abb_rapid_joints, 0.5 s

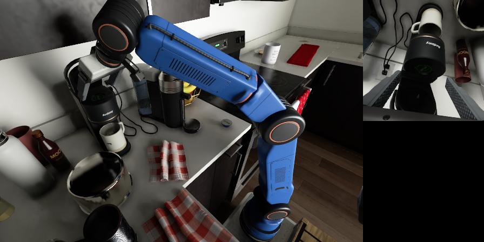R joints -49 11 50 -24 81 31, 825 396 318, 68 16 -71, -24 97 0, 102. Camera 266 524 574, 58 -51 -63, -68 -73 -4
MoveAbsJ [-48.9,11.0,49.9,-24.3,81.1,30.7], vmax, fine, tool0;
g_MoveTo 101.8;

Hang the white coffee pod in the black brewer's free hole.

MoveAbsJ [-54.2,7.9,46.9,-27.2,88.7,32.0], vmax, fine, tool0;
g_MoveTo 109.5;
